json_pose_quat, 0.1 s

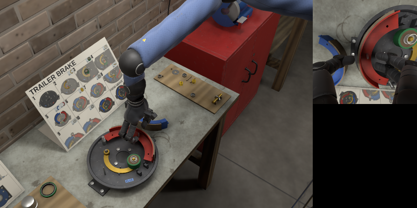R 838 -92 80, 0 2 -100, 29 96 2, 50, tips 0 -37 160, 15 35 162, -15 36 161. Base. Camera 519 645 1140, 21 -63 -74, -95 -30 -1
{"arm": {"position": [0.838, -0.092, 0.080], "rotation": [0.002, -0.149, -0.989, -0.010], "gripper": 0.050, "thumb": [0.000, -0.037, 0.160], "index": [0.015, 0.035, 0.162], "middle": [-0.015, 0.036, 0.161]}, "base": [0.000, 0.000, 0.000]}

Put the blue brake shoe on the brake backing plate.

{"arm": {"position": [0.844, -0.108, 0.109], "rotation": [0.001, -0.023, -1.000, -0.006], "middle": [-0.015, 0.036, 0.162]}}
